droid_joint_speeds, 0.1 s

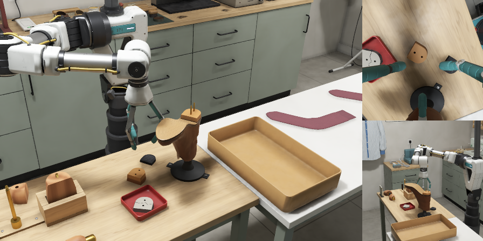R joints 107 43 -100 109 -81 86 119, 455 -106 146, 0 0 -100, -59 81 0, 66, tips 0 -39 199, 34 20 199, -35 20 199. Torso joints 323. Camera 1449 -531 862, -74 43 -51, 49 87 1

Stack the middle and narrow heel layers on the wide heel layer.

[-0.25, 0.04, -0.10, -0.02, -0.26, -0.20, -0.04, 0.62, 0.000, 0.000, 0.000, 0.000, 0.000, 0.000, 0.000, 0.000, 0.000, 0.000]
